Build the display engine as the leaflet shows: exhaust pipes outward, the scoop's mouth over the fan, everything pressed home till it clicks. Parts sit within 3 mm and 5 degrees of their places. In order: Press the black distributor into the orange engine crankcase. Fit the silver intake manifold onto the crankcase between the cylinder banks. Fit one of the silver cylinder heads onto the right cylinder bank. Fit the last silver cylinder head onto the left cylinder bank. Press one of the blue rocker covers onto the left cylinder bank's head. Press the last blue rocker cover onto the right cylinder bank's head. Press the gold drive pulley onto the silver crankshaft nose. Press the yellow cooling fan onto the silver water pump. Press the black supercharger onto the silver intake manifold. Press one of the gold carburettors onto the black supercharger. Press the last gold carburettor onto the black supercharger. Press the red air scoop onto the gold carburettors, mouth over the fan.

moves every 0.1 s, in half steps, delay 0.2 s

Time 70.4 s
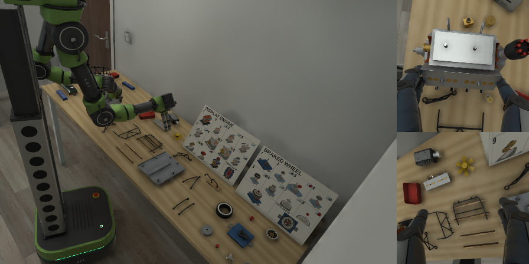C537 R487742589508596527551519416126t500425646i512574647m488574647e421687509 L401759638473592528571500571126t500570646i512423645m488424646e324684586

R554498404500524468500 L502494496t500503500i500497498m500497498
R560500392500528464500 L506488492t500503499i500496497m500496497
R564500386498532460500 L518478486498496496500t500508497i500495497m500496497
R566500386498532458500 L530474484492490490500i500498499m500498499
R564500390498530460500 L544476486480476476500t500507496i500498499m500498499
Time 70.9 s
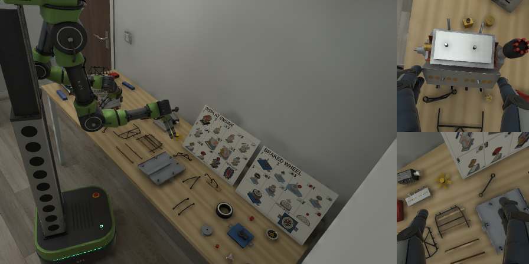C537 R500742568535591524539509408126t500425646i512574647m488574647e410690500 L402757637473592528571499571126t500576645i512418642m488420643e323684587

R560500398500526464500 L548484490470460464500t500504497i500501500
R550500414500522472500 L550490494462450454500
R538500432498518478500 L550496496460446452500
R524500456498512486500 L548498498460444454500
R514498474 L544502500460442456500i500499500
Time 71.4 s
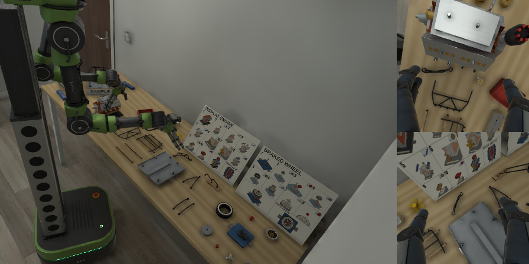C537 R513741548558580515523502403126t500425646i512574647m488574647e403691495 L411754634491599505551500586126t500583641i512418642m488418642e327685586

R506498488500502496500 L542504502458440456500
L542504502458440458500
L540506500458438460500
L538508500458438462500
L538508500458438464500
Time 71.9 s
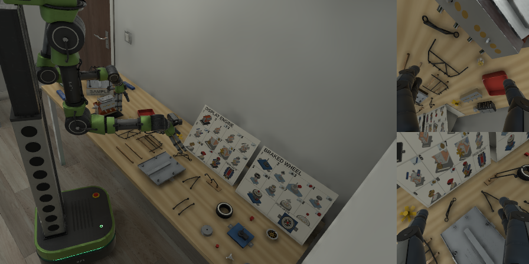C537 R516741543563577512519500402126t500425646i512574647m488574647e401691495 L423755634528593478512519597126t500583640i512417642m488418642e334686581

L536508500458438466500
L538508498456436468500
L536508498456436470500
L536510498456436472500
L536510496456434474500
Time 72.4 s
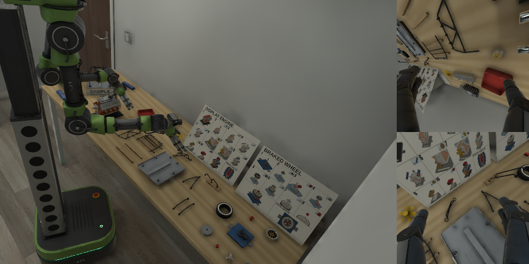C537 R516741543563577512519500402126t500425646i512574647m488574647e401691495 L433757633566570474474554580126t500583640i512417642m488418642e338687579

L536510496454434476500
L534508496456438478500
L522504498470456486500
L510502498
L502500498496494498500
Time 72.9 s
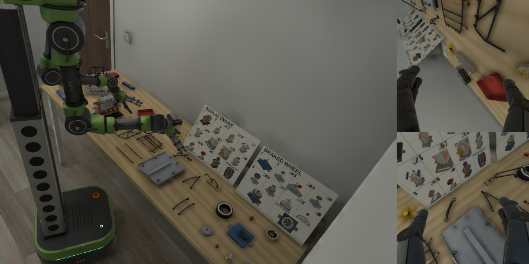C537 R516741543563577512519500402126t500425646i512574647m488574647e401691495 L441758633585552489457579543126t500583640i512417642m488418642e338687580

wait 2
L498498500
hold
R496498500
hold
R496498498
R496498498
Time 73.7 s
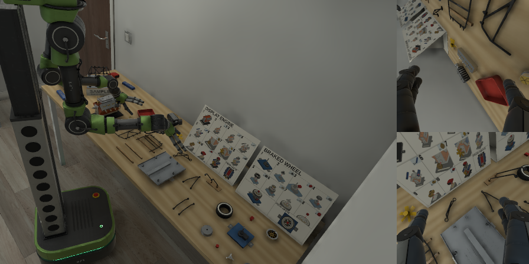C537 R516741543563577512519500402126t500425646i512574647m488574647e401691495 L442759633586550491456582538126t500583640i512417642m488418642e338687581

hold
hold
hold
L512502498484476494500
L526504496468454488500
L536506494456438484500
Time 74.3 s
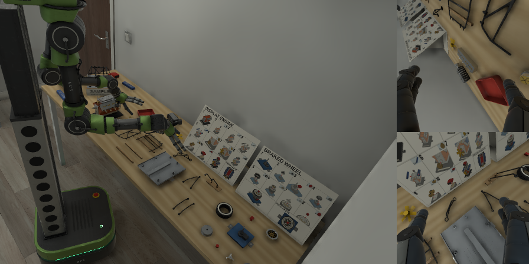C537 R515741543563577512519500402126t500425646i512574647m488574647e401691495 L442759633586550491456582538126t500583640i512417642m488418642e338687581

L538508494452434484500
L540506496450434486500
L540506494450434488500
L540506494450434488500
L540506494450434490500
